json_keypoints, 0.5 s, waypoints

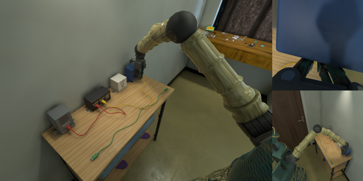R 461 -869 852, -1 1 -100, -73 -68 0, 10. Base. Camera 669 58 1511, -15 -74 -65, -99 16 5
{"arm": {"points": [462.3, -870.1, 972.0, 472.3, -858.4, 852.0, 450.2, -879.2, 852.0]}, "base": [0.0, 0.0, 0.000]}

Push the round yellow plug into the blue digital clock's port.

{"arm": {"points": [460.9, -868.6, 970.9, 476.9, -852.2, 850.9, 443.6, -883.3, 850.9]}, "base": [0.1, 0.0, 0.000]}
